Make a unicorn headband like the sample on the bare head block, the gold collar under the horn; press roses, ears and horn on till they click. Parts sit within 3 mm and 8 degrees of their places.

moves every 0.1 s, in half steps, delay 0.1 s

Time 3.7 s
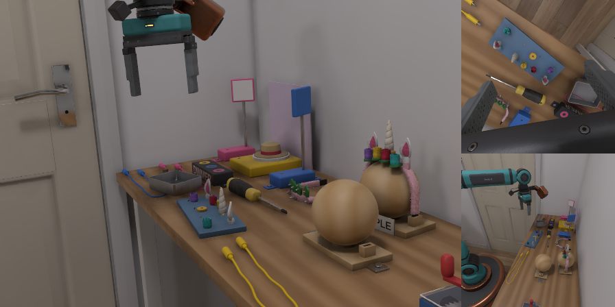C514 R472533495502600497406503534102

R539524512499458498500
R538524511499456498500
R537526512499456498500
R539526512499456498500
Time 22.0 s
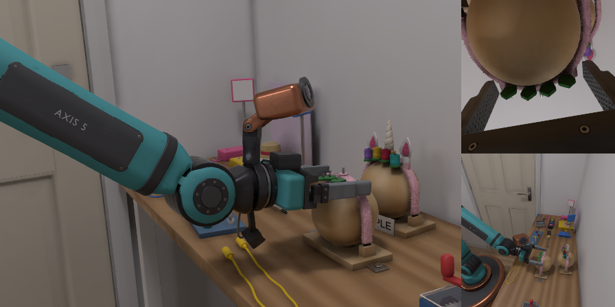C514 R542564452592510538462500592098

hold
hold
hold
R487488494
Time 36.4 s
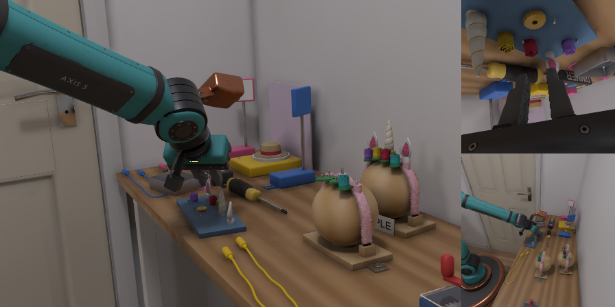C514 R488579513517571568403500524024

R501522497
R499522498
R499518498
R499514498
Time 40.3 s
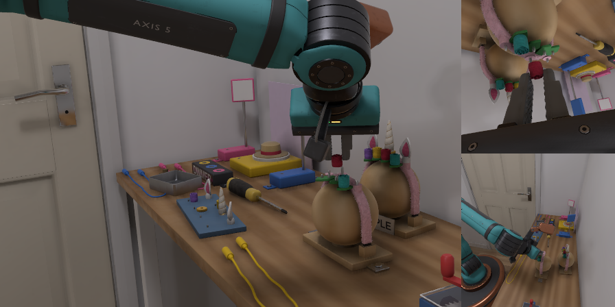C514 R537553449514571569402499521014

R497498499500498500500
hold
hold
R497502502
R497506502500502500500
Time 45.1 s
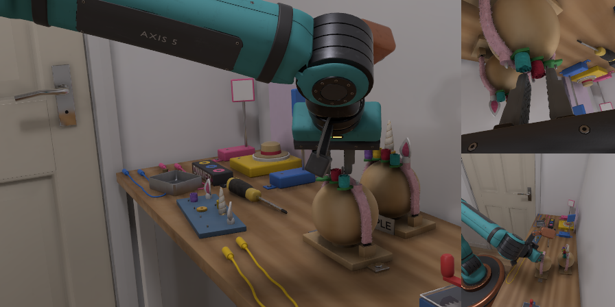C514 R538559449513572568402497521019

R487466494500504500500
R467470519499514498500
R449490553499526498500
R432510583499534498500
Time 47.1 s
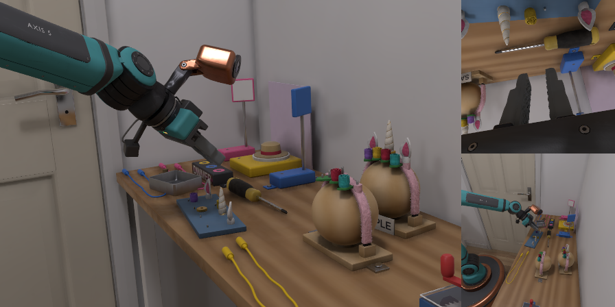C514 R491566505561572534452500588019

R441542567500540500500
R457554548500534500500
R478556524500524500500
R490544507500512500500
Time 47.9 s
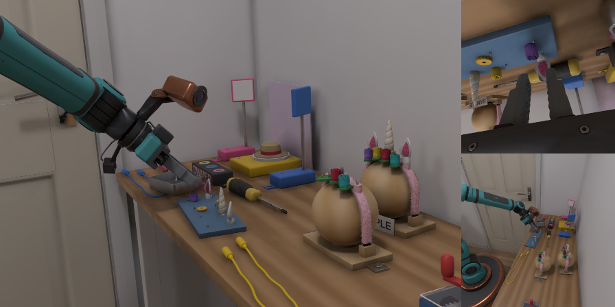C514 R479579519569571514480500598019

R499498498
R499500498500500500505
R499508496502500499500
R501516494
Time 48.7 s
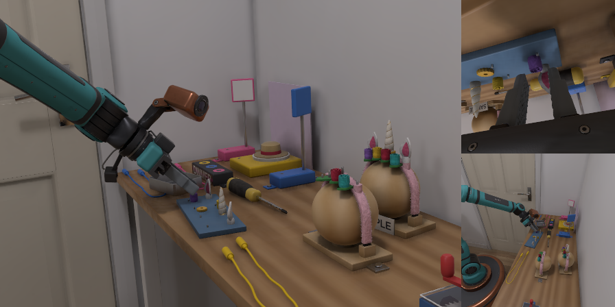C514 R479584518569571514480500598024

R499512498
R499506498
hold
hold
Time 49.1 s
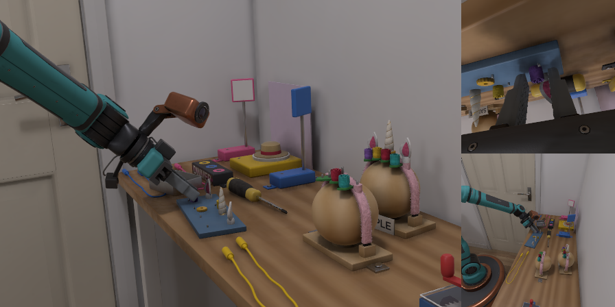C514 R479587518569571514480500598024

hold
hold
hold
R499496496
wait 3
R499498498500502500476
hold
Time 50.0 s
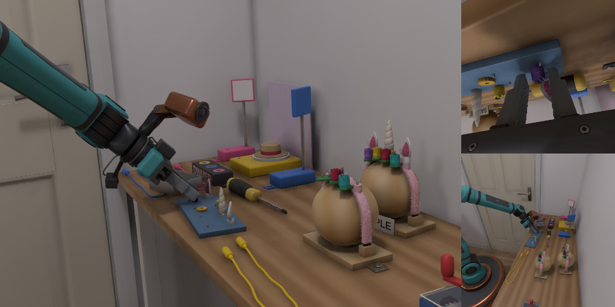C514 R479587518569571514480500598024

hold
hold
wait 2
R501476497
R503454493500502500500
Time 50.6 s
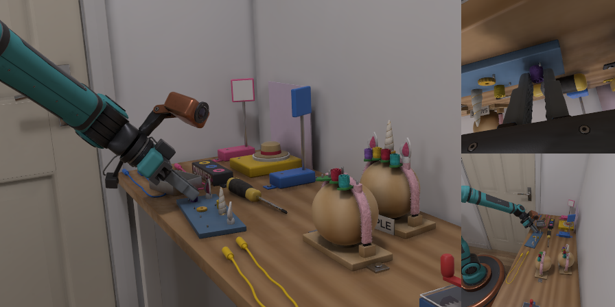C514 R479587518569571514481500598014

R518434476500508500500
R535430455500512500500
R557436434500516500500
R570446418500516500500
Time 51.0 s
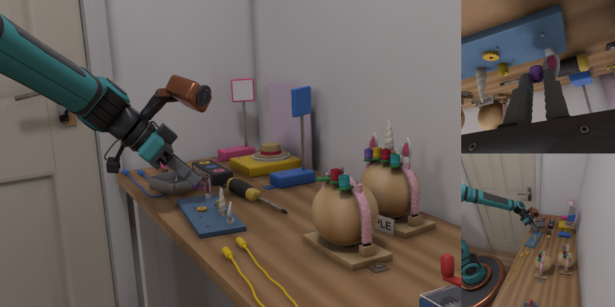C514 R482577515570571511485500599014

R578456410499516498500
R578460408501516497500
R578460408501516497500
R578462408499516498500
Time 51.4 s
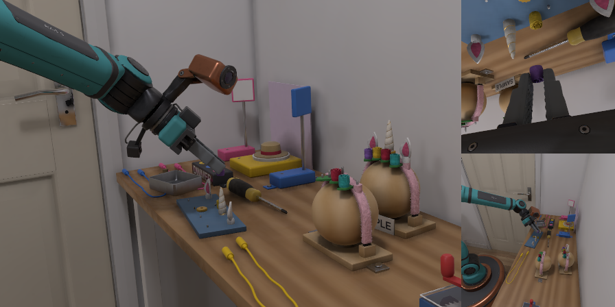C514 R495569500570571504494500600014

R578462408499516498500
R578464408499516498500
R578462408499516498500
R578462408499516498500
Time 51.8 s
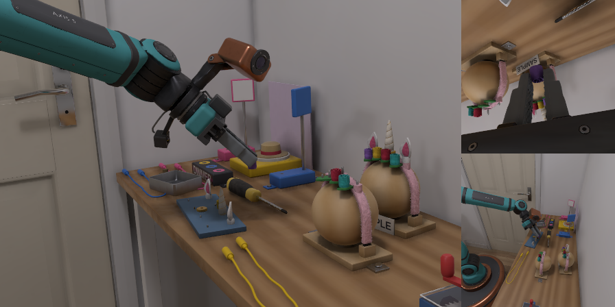C514 R510562484570571498504500600014

R578462408499516498500
R578462408499516498500
R573464411499516498500
R567470420499514498500
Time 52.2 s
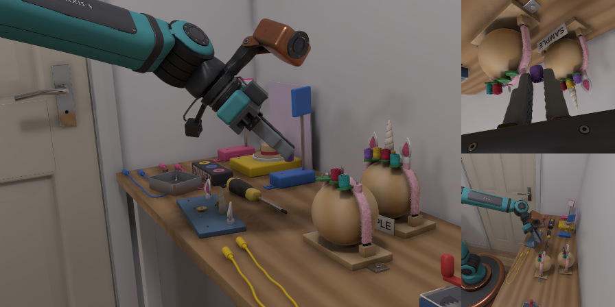C514 R524556467570571491513500599014

R546492443499510498500
R527514468
R508520487
R502510496500502500500
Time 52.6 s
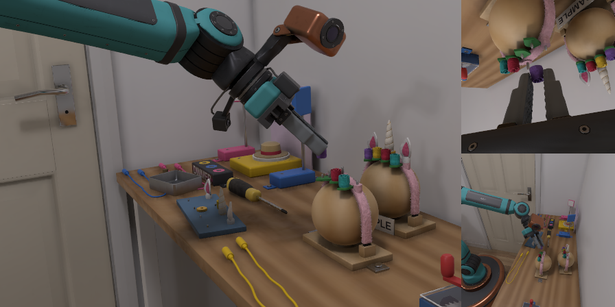C514 R534554456569571486520500598014

hold
hold
hold
R496504501
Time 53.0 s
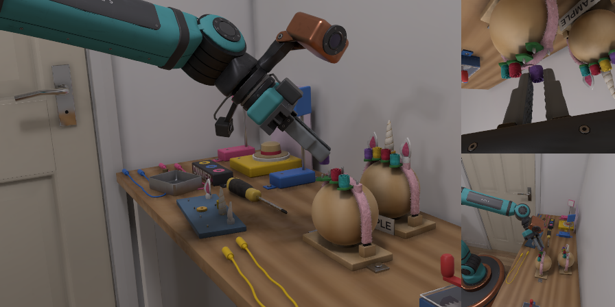C514 R535555456569571486521500598014

R495508503
R497512502
R498512501
R497512499
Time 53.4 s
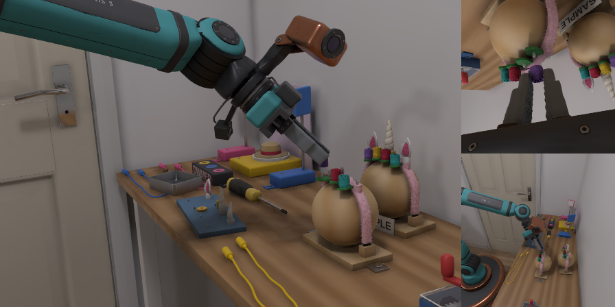C514 R534557456569571485521500598014

R497512499
R497510499
R499508498
R499506498
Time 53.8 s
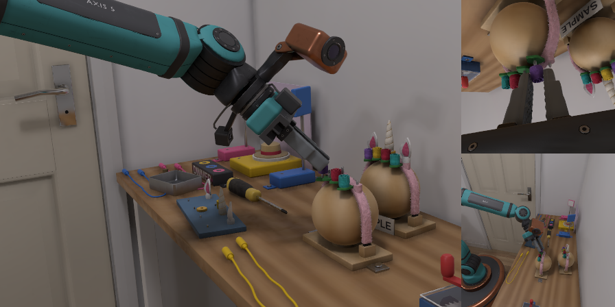C514 R534559456569571486521500598014

R499504498
hold
hold
hold
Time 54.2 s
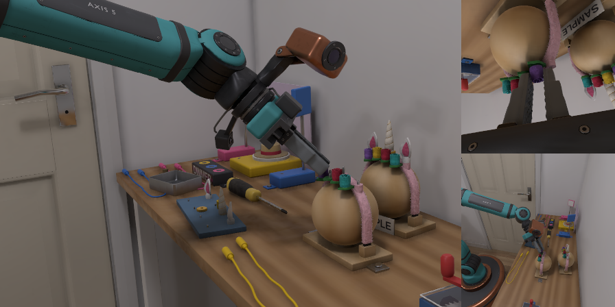C514 R534561456569571486521500598014

R500500500
hold
R500504500
R500504500
R499506498
hold
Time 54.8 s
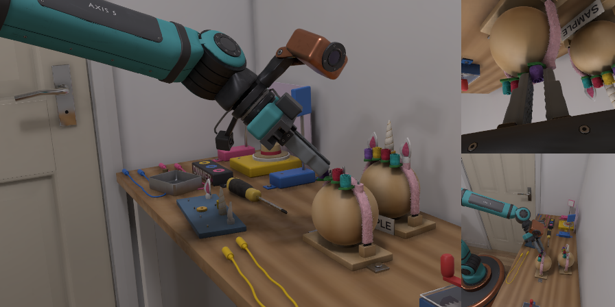C514 R534561456569571486521500598014

R500504500
R500502500
R500498500
R500494500
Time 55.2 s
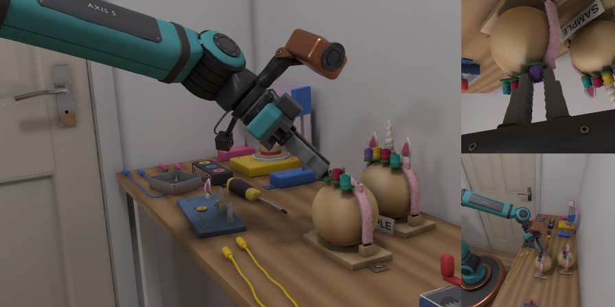C514 R534561456569571486521500598014

R499492498
R499490498
hold
hold
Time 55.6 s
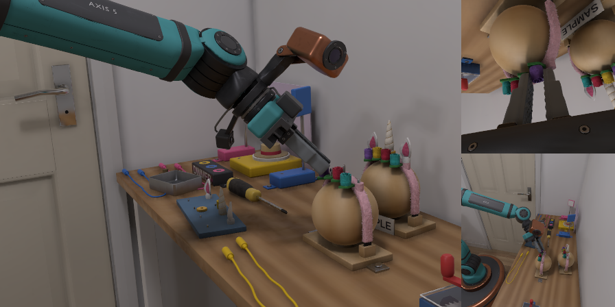C514 R534560456569571486521500598014

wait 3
R497500499498500501500
R497502499498500504500
R497504499
R499504498
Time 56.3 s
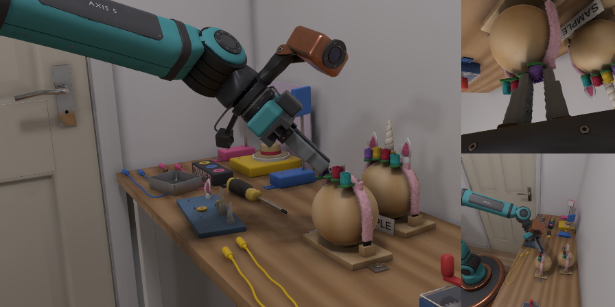C514 R534560456569571485521501598014

R499504498
hold
hold
R499500498498500501510
R499500498498500501505
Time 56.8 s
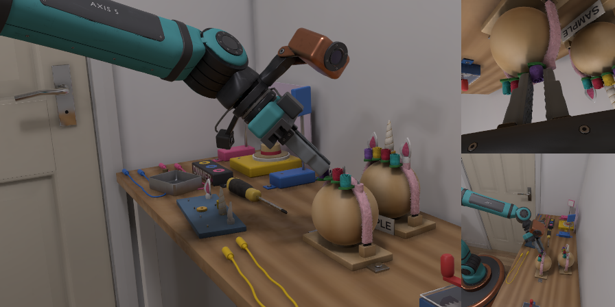C514 R534561456568572485521501598014

hold
hold
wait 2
R488480503
R476466511
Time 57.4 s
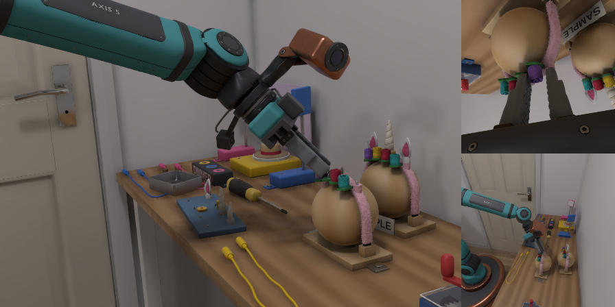C514 R534561456568572485521502598019

R457472533502498499500
R441494560
R430514582
R423522594500498500500
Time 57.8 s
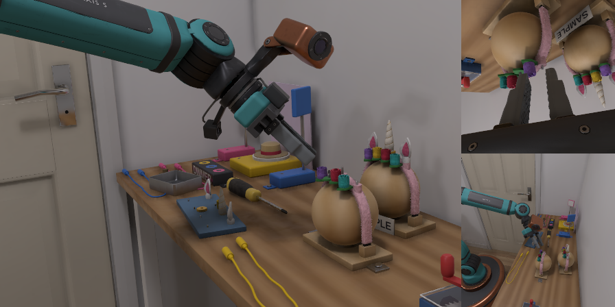C514 R528557461568572485520501598019

R421526595500496500500
R420524596502496499500
R420524596
R420524596502496499500
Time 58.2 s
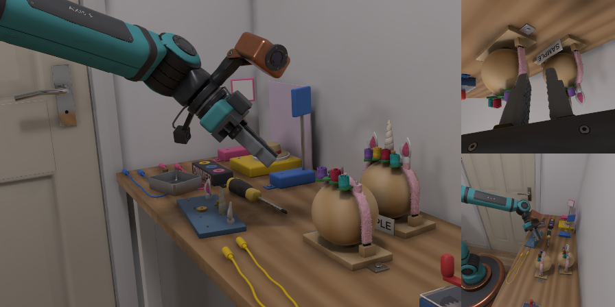C514 R514562479569571486519501598019

R420528596
R422532592501496502500
R433544580501496502500
R448558563
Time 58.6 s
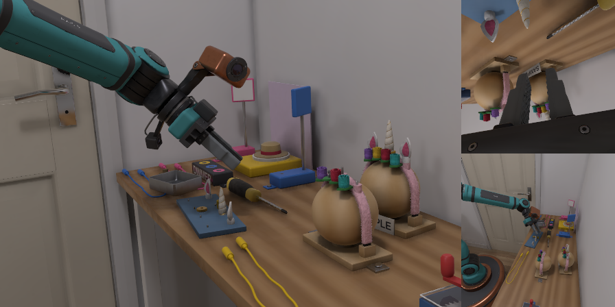C514 R500567496570571488517500599019

R469560537
R486554514
R497532499
R499512498502498499500
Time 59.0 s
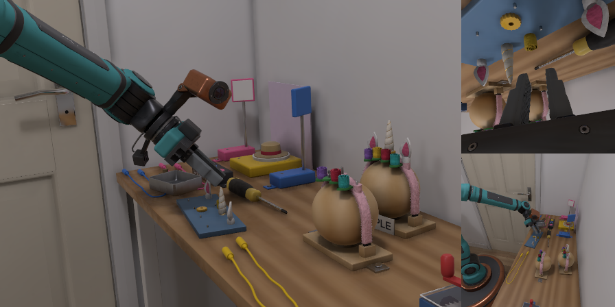C514 R493577504570571489516500599019

R499500498
hold
hold
R502506496501502502505
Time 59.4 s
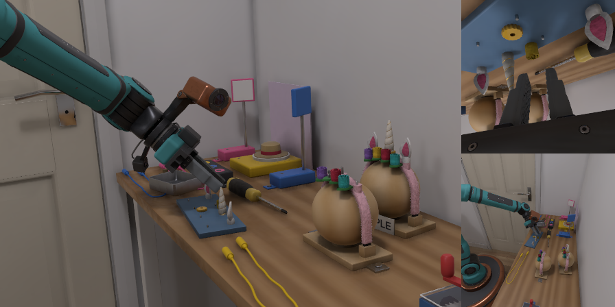C514 R493579504570571490515500599019

R501514494
R501522494
R499524496498500501500
R501522497
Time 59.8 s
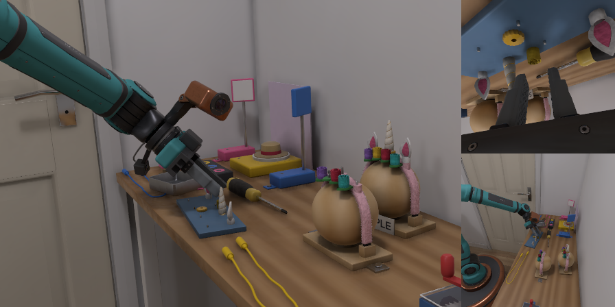C514 R493582504570571489516499599024

R500520500
R499512498
R499508498
hold
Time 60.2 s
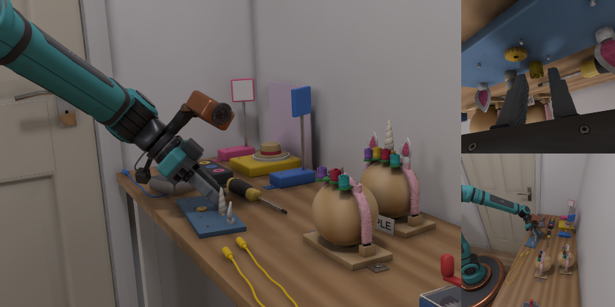C514 R493586504569571489516500599024

hold
hold
R499498498500500500476
hold
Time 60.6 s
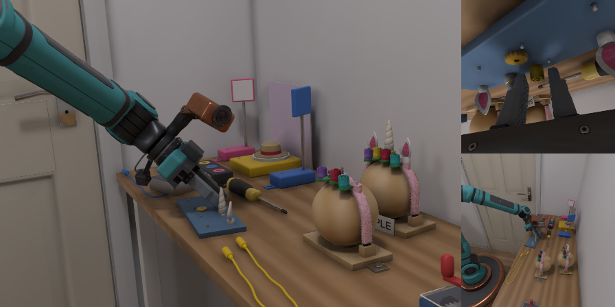C514 R493586504569571489516500599024

hold
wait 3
R499476496502502499500
R499450496502506499500
R504420488500518500500
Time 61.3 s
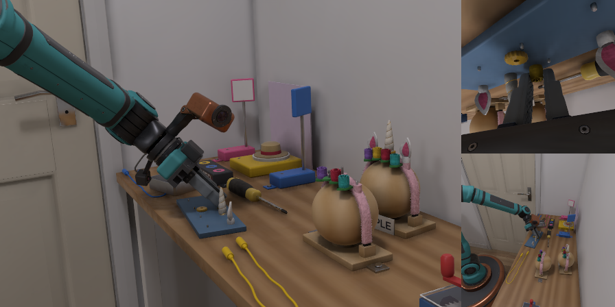C514 R493586504569571489516500599014

R512404478500528500500
R531408453500536500500
R552422430500540500500
R568442410500540500500
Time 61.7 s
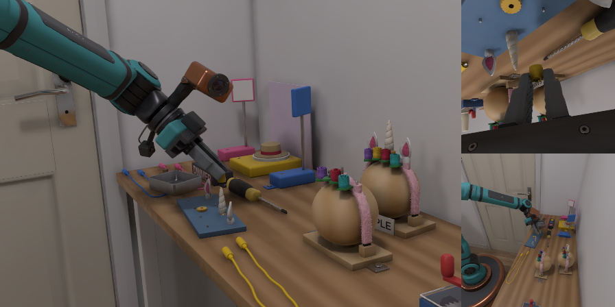C514 R495571501567571479530500595014

R576456404499538498500
R576462402499538498500
R576466402497538499500
R576466402498536501500
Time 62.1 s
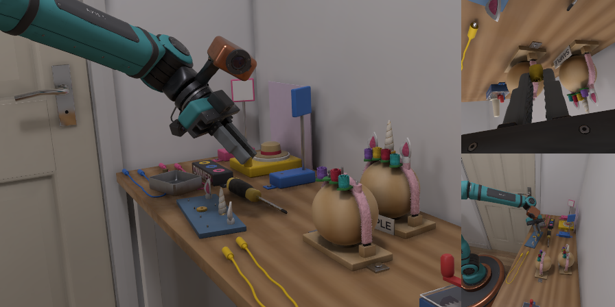C514 R508562484560572464552499585014

R576466402500536500500
R576466402499536498500
R575466403499536498500
R573468407499534498500
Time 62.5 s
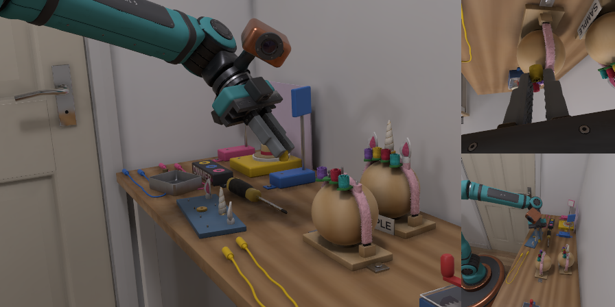C514 R522556467549572452570500571014

R565472414499532498500
R546494439497524499500
R525514465
R510520486
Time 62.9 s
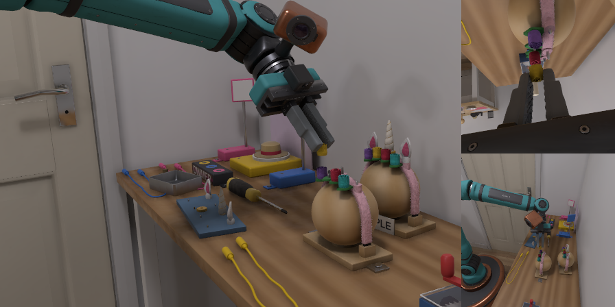C514 R534551452539572443583500556014

hold
R499500498502500499500
hold
hold
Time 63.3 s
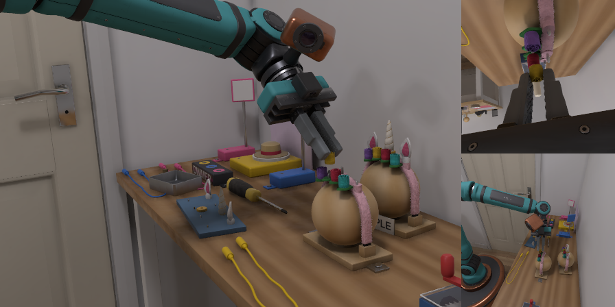C514 R536554450538571441584500555014

R498504501
R497510502
R497512502
R497512499
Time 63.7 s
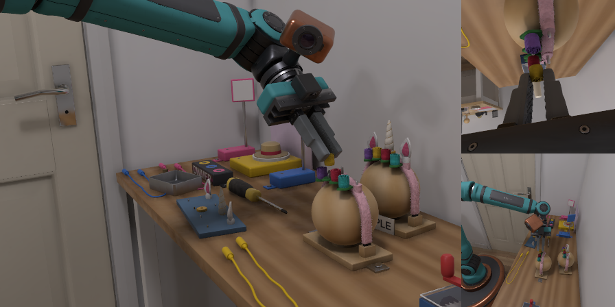C514 R535555451538572442584500554014

R499510498
R499512498
R497510499
R497508499
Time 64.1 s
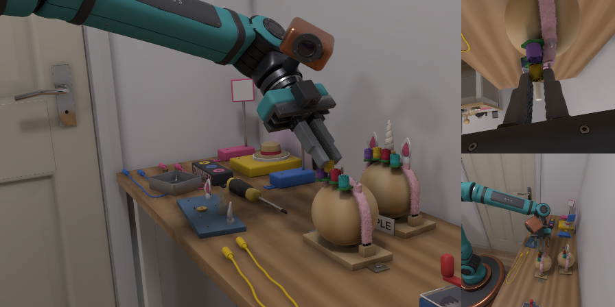C514 R535557451538572442584500554014

R499504498
R499504498
hold
hold
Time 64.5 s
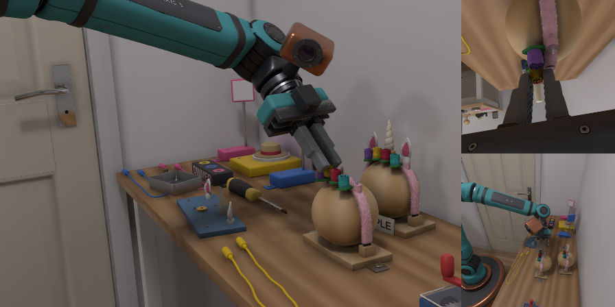C514 R535559451538572442584500554014

hold
R500498500
R503500501
R503504501
R500506500
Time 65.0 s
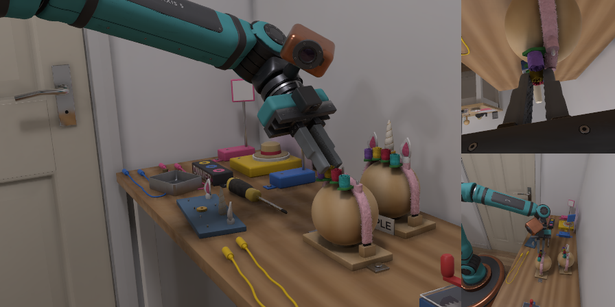C514 R536559451538572442584500554014

R499506498
hold
hold
R500502500
R500498500
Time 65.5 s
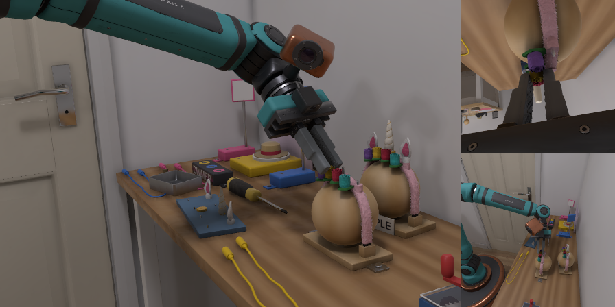C514 R536559451538571441584500554014

R499496498
R499492498
R499490498
hold
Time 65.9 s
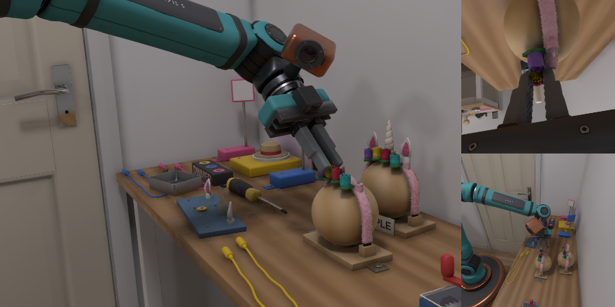C514 R536559451538572442584500554014

hold
hold
R497500499498500501500
R497502499498500504500
R497504499
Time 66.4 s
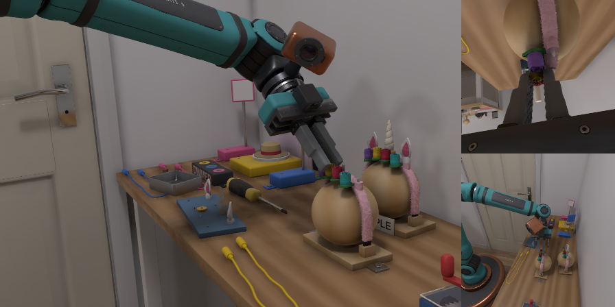C514 R536559451538572441584501555014

R498504497
hold
hold
R499500498
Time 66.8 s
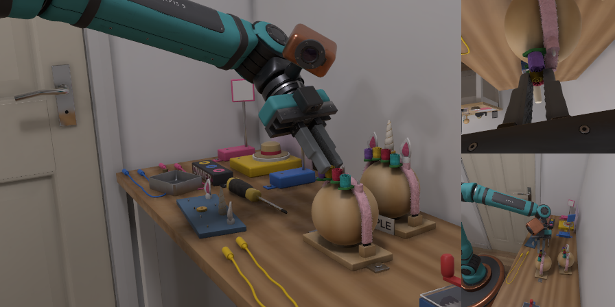C514 R536559451537572441584501555014

hold
hold
R499500498499502503510
R498500497499502503505
hold
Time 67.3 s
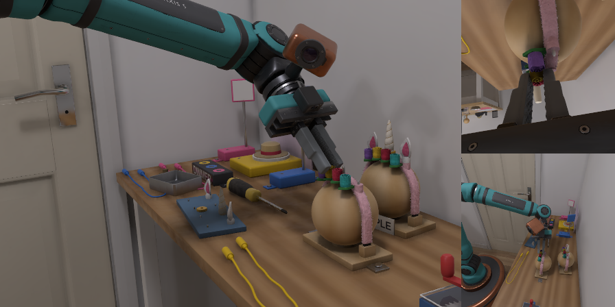C514 R536559451537572441584501554014

R497498499500500500500
hold
hold
R499498498
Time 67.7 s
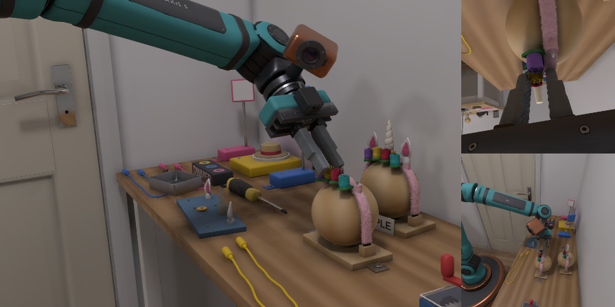C514 R536560451536572441584502554019

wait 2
R493480507500498500500
R485468517500496500500
R468476531500484500500
R453500538503472501500
